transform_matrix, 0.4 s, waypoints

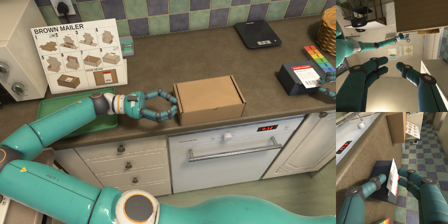R 585 -347 1028, 37 88 -28, 12 25 96, 24, tips 0 -21 145, 12 20 146, -12 20 146. L 416 177 1090, 3 -100 0, 99 3 17, 16, tips 0 17 145, 12 -16 146, -12 -15 146. Base. Camera -21 126 1617, 61 9 -79, 9 -100 -5
right matrix: -0.919 0.119 0.375 0.585 0.393 0.253 0.884 -0.347 0.010 0.960 -0.279 1.028; gripper: 0.024; thumb: 0.000 -0.021 0.145; index: 0.012 0.020 0.146; middle: -0.012 0.020 0.146
left matrix: 0.168 0.985 0.029 0.416 0.007 0.028 -1.000 0.177 -0.986 0.168 -0.002 1.090; gripper: 0.016; thumb: 0.000 0.017 0.145; index: 0.012 -0.016 0.146; middle: -0.012 -0.015 0.146
base: 0.000 0.000 0.000

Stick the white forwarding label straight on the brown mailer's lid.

right matrix: -0.919 0.119 0.375 0.590 0.393 0.253 0.884 -0.330 0.010 0.960 -0.279 1.028; gripper: 0.023
left matrix: 0.173 0.985 0.029 0.416 0.007 0.028 -1.000 0.177 -0.985 0.173 -0.002 1.089; thumb: 0.000 0.018 0.145; index: 0.012 -0.017 0.146
base: 0.000 0.000 -0.001
